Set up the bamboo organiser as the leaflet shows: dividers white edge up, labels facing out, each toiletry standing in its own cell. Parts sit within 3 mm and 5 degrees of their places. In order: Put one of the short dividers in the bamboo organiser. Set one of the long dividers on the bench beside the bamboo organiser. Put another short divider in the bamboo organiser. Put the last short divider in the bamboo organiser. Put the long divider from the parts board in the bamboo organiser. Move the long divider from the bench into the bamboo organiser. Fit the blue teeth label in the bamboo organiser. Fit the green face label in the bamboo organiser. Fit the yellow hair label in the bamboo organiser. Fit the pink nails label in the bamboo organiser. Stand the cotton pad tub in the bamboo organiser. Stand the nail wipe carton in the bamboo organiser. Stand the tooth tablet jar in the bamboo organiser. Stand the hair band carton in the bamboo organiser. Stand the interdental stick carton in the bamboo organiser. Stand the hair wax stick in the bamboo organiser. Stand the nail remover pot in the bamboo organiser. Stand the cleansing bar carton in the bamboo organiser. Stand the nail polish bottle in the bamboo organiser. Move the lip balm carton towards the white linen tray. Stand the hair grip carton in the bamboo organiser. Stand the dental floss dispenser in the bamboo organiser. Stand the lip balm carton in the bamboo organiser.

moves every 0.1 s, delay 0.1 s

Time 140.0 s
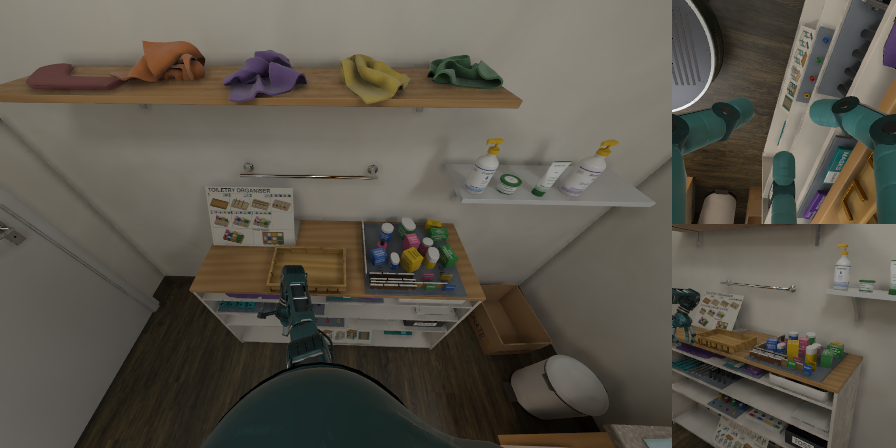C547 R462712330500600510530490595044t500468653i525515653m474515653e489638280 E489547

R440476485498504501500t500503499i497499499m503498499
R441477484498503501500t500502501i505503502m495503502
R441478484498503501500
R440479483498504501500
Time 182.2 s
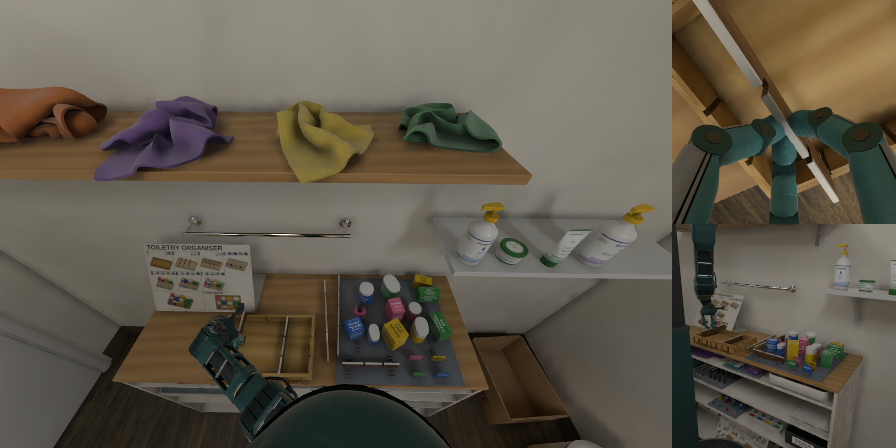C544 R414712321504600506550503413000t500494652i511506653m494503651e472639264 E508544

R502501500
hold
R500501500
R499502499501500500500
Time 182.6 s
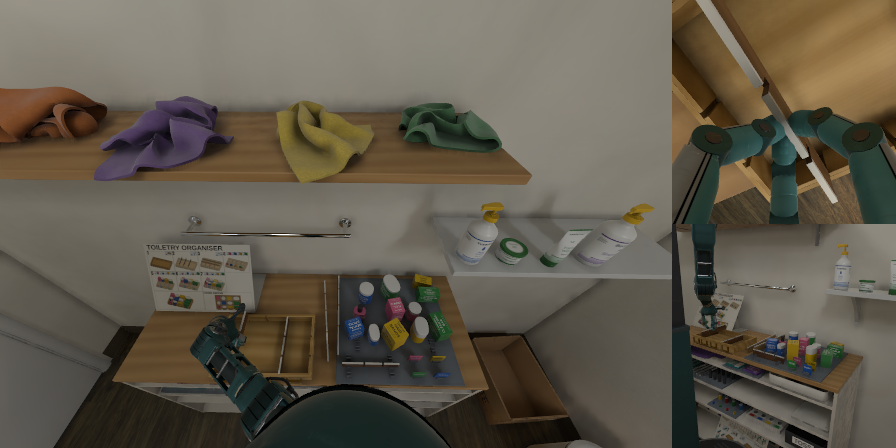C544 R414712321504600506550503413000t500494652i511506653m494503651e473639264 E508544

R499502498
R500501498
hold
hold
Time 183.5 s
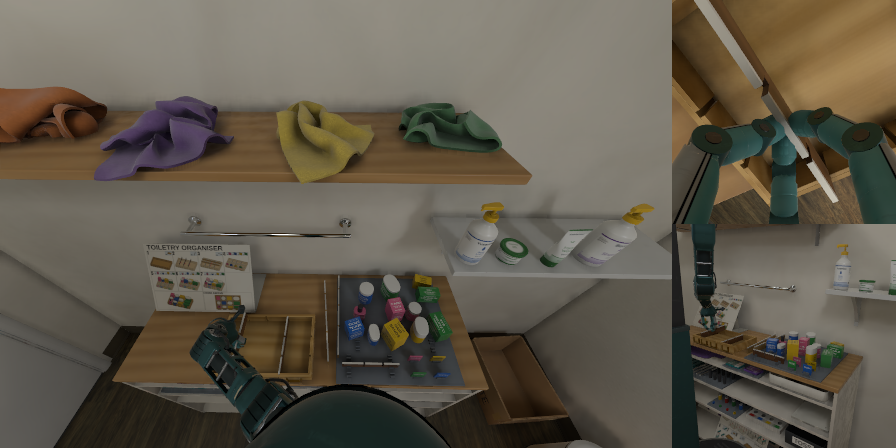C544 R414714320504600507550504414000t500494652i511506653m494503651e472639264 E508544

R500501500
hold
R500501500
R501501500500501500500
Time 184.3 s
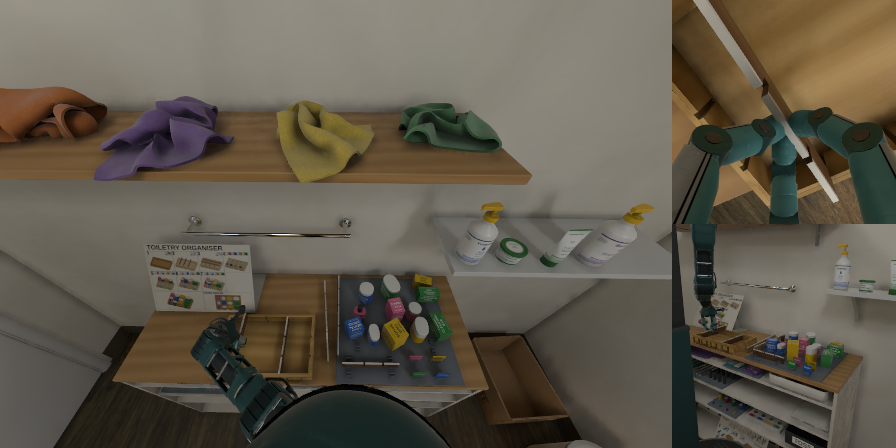C544 R414714320504600506550503413000t500494652i511506653m494503651e472639264 E508544

R500504502497500500500
R500508502
R500512501498500500500
R500511501
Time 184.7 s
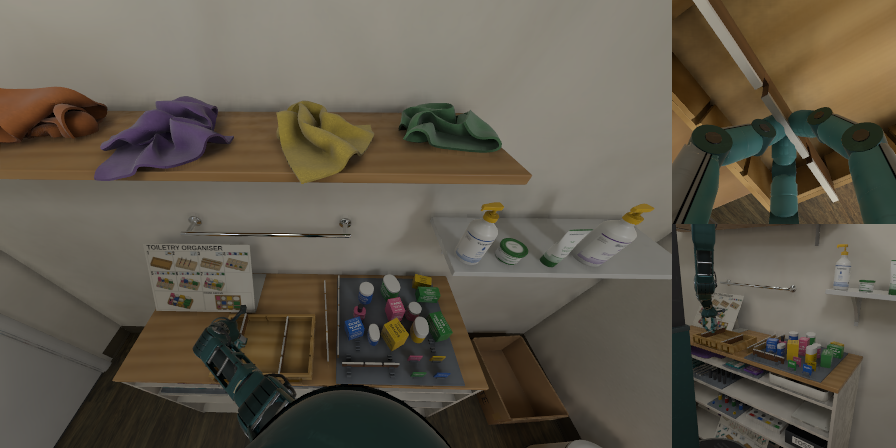C544 R414716321504600504550501413000t500494652i511506653m494503651e471637266 E508544

R500510500
R500508500
R500505501
R500502500499500501500
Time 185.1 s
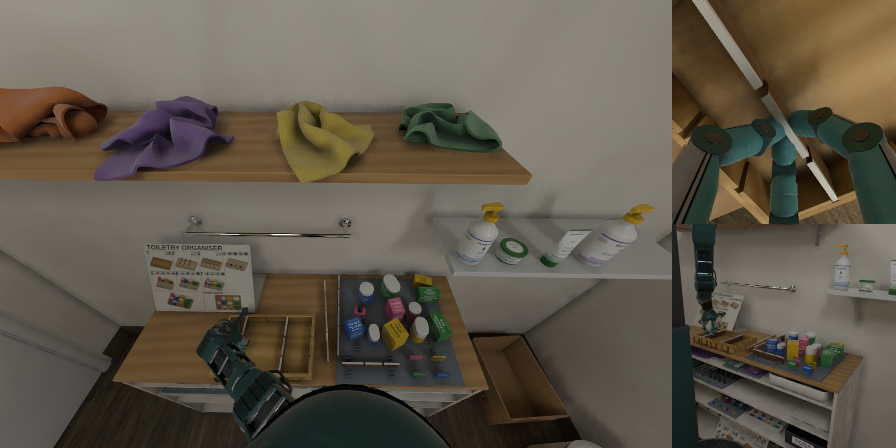C544 R414721321504600502550500413000t500494652i511506653m494503651e469636268 E508544

hold
R500500500500500500500
hold
hold
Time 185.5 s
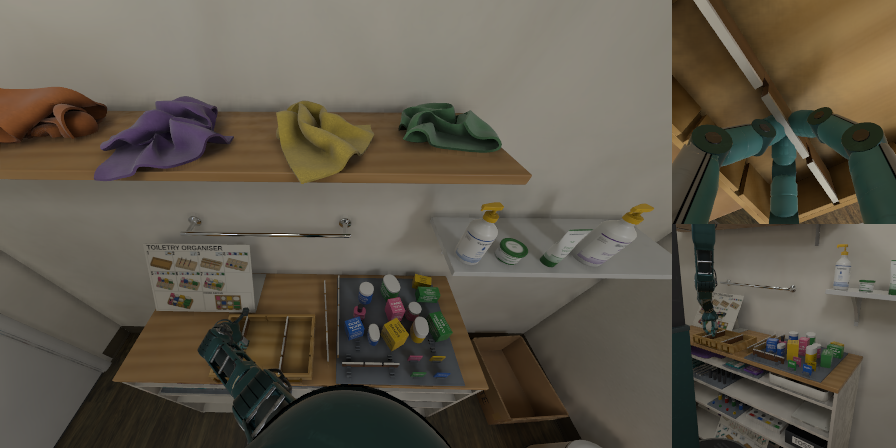C544 R414722321504600502550500413000t500494652i511506653m494503651e468636269 E508544

Rt500503497i491495494m506497495
Rt500492500i506503500m494503500
Rt500492500
Rt500489501i506503499m493504500
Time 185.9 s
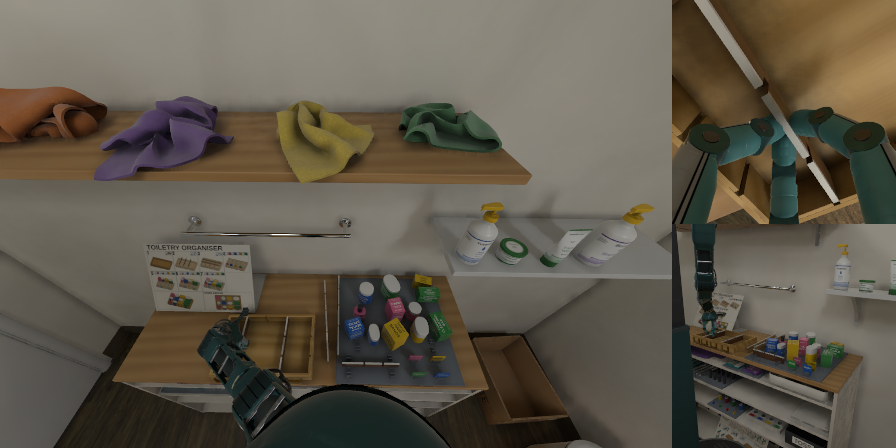C544 R414722321504600502550500413003t500492651i512507653m493504651e468635269 E508544

Rt500490501i505503500m493504501
Rt500494501i502501500m492505502
Ri500500501m495503502
hold
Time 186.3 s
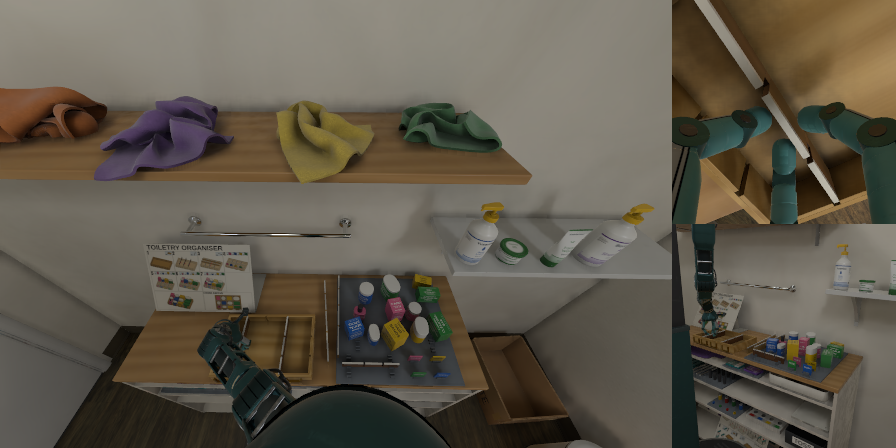C544 R414722321504600502550500413021t500481652i518510652m486508651e468635269 E508544

Rt500501500
hold
hold
R500490500
R500481500
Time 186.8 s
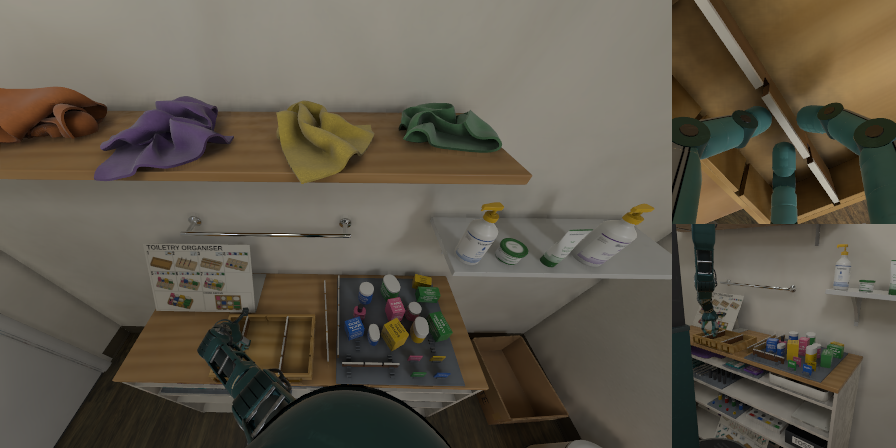C544 R414721321504600502550500413023t500480652i517510653m482510653e468635268 E508544

R501485500
hold
R500500500
hold
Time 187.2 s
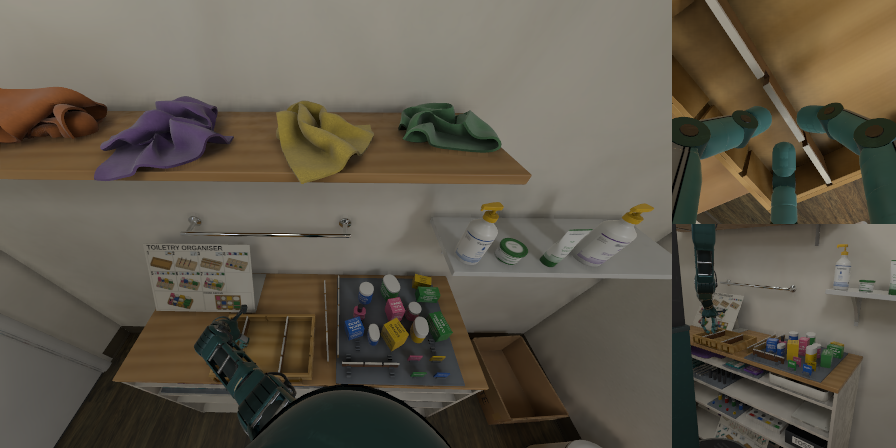C544 R414716321504600502550500413023t500480652i517510653m482510653e471637267 E508544

hold
hold
R506498499500502500500t500501500i499500500m501499500
R514497499500505501500
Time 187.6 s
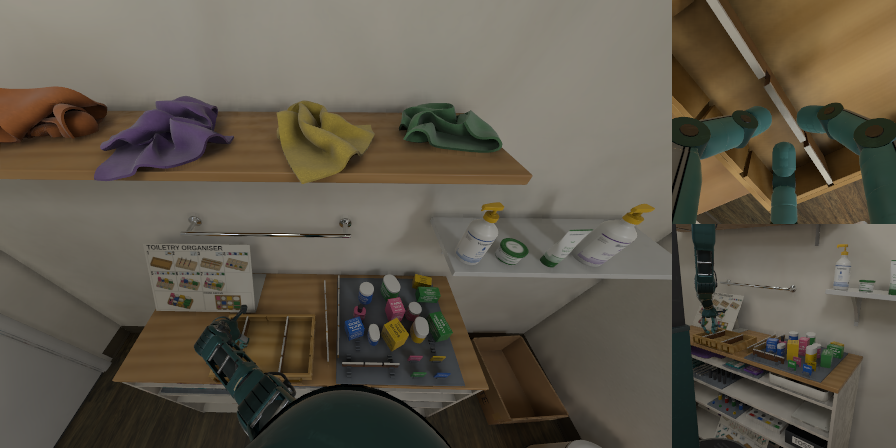C544 R414716321504600502550500413023t500480652i517510653m482510653e471637267 E508544

R529496497500509503500
R543494496499514504500
R555493495499519505500
R562493495499522505500
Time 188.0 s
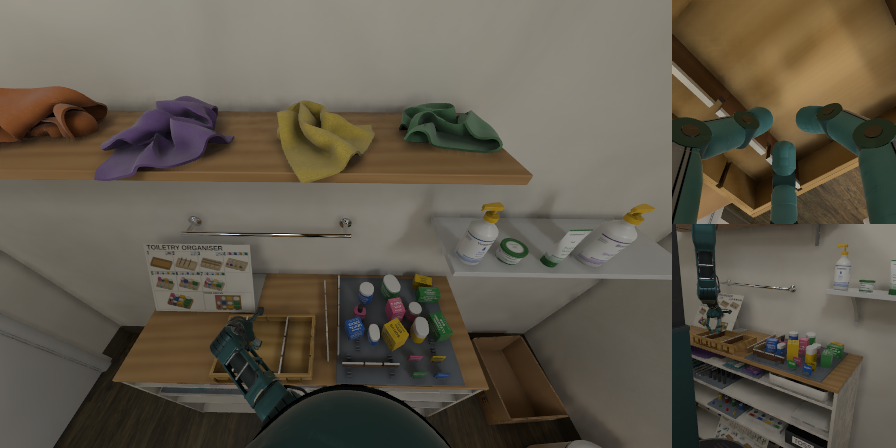C544 R429714320499600501534501406021t500481652i517510653m483510653e482643261 E508544

R566494494498524505500
R566495494497525505500
R566496494497525505500
R566496494497524505500
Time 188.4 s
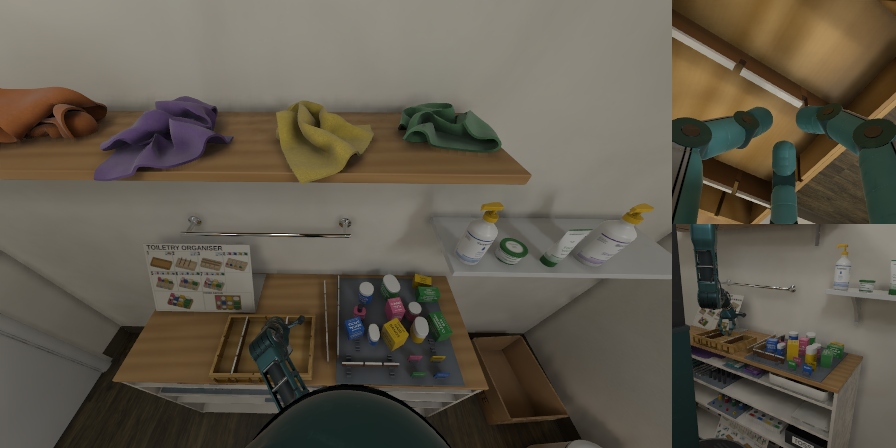C544 R456711317490599500499500400021t500481652i517510653m483510653e499648248 E508544

R566496493496524505500
R566496494495524505500
R563497494495524504500
R560498494495523504500
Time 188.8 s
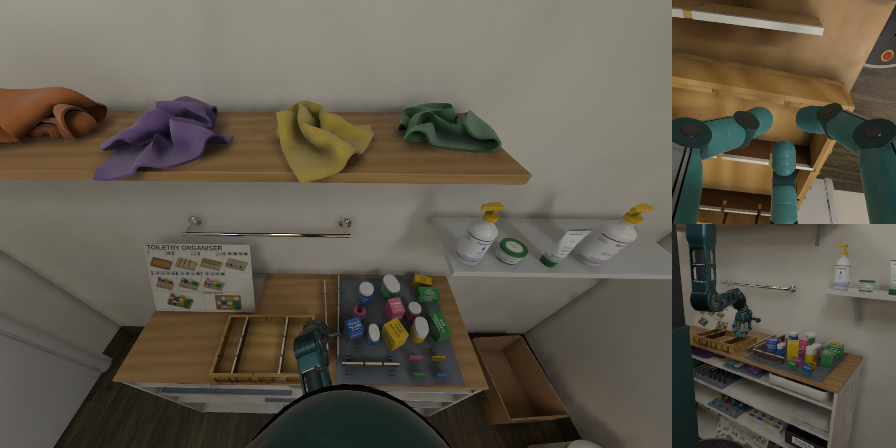C544 R485709314480598499464491407021t500481652i517510653m484510653e506649236 E508544

R558499495494521504500
R557499495494521503500
R559499495493522503500
R560500495493522504500
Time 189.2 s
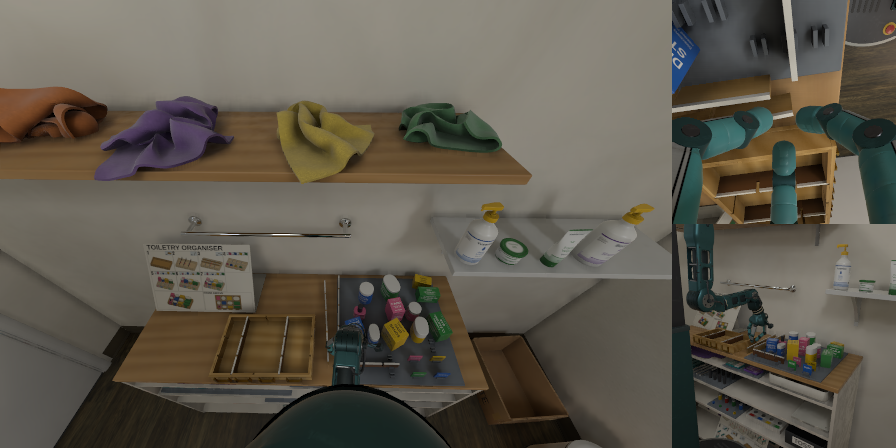C544 R510708312473596498437481425021t500481652i517510653m484510653e504649234 E508544

R561503495492522504500
R557506495492520503500
R538511497494513502500
R517515499497506500500
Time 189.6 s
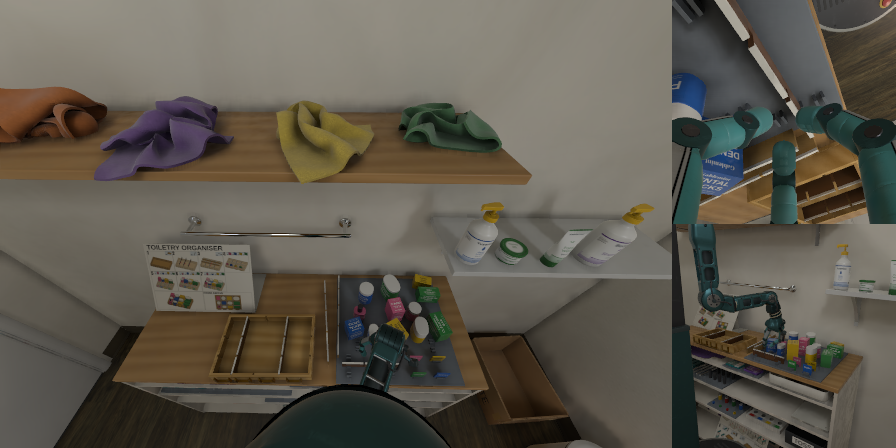C544 R532709310466594498420470448021t500481652i517510653m484510653e506649243 E508544

R505511500
hold
hold
R500505499
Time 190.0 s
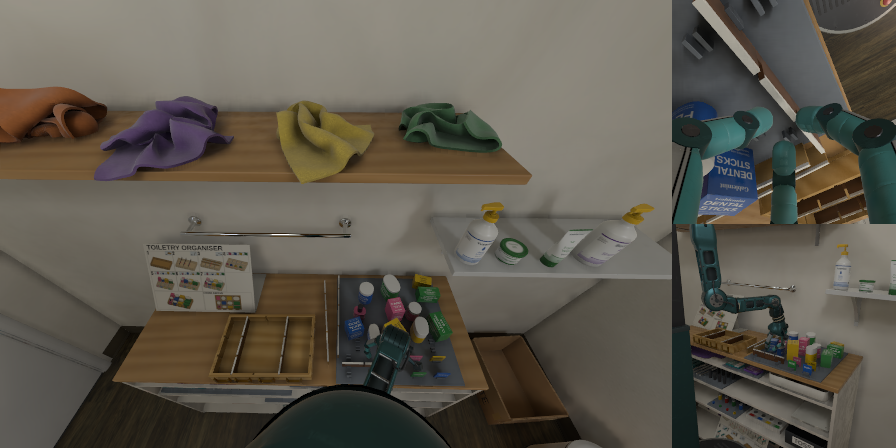C544 R536714309466594497418468453021t500481652i517510653m484510653e508649246 E508544

R500511499
R501516500
R501519501
R500517500
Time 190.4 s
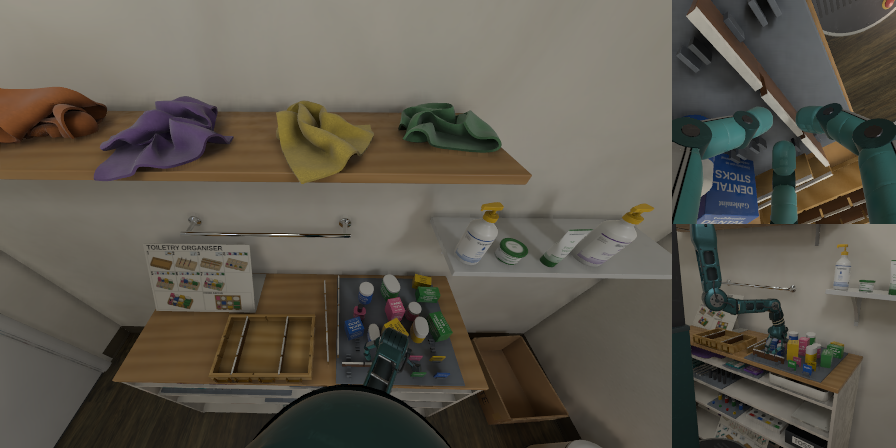C544 R536719309466594497418468453021t500481652i517510653m484510653e508649246 E508544

R499512500
R500506500
hold
hold
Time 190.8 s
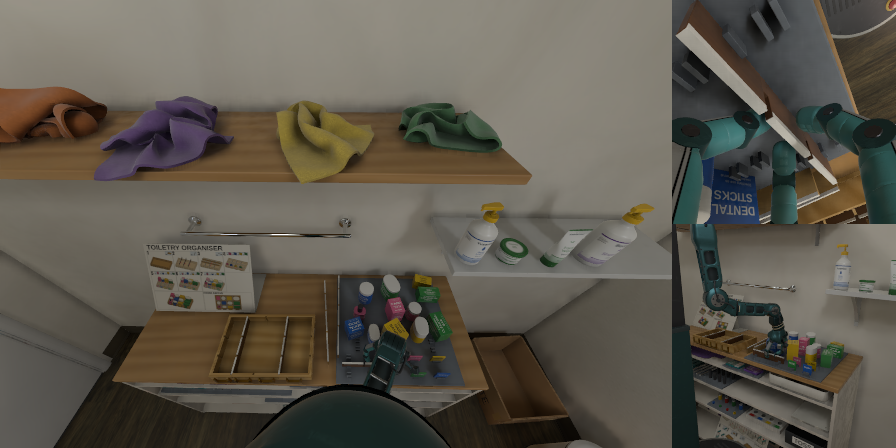C544 R536723309466594497418468453021t500481652i517510653m484510653e509649247 E508544

R500500500
Rt500503500i497498500m503498500
Rt500505500i495497500m505497500
Rt500505500
Rt500505500i495497500m505497500
Rt500505500i495497500m505497500
